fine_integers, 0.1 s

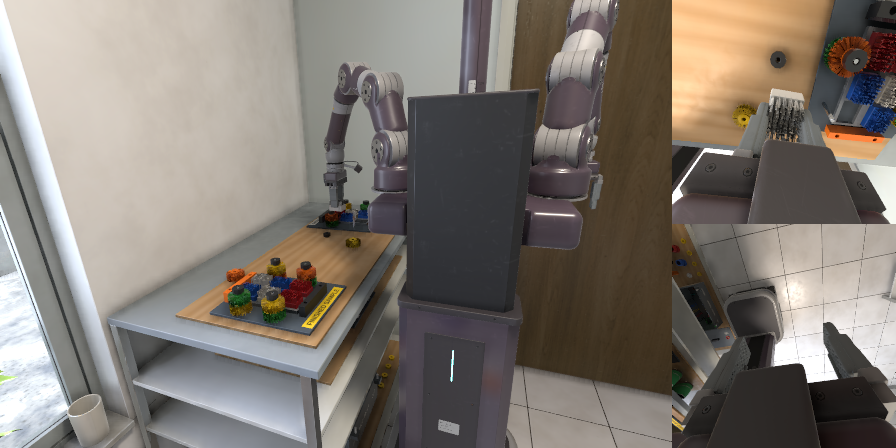R 307 -277 191, 0 0 -100, 0 -100 0, 94. L 334 478 147, -1 0 -100, 100 -6 -1, 38. Base. Camera -877 -32 494, 87 38 -31, 38 -92 -5
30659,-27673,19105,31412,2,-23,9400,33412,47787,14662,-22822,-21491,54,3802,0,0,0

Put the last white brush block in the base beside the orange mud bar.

30657,-27668,19102,31414,1,-28,9400,38597,46437,14559,-22644,-21802,22,2811,-8,-4,1
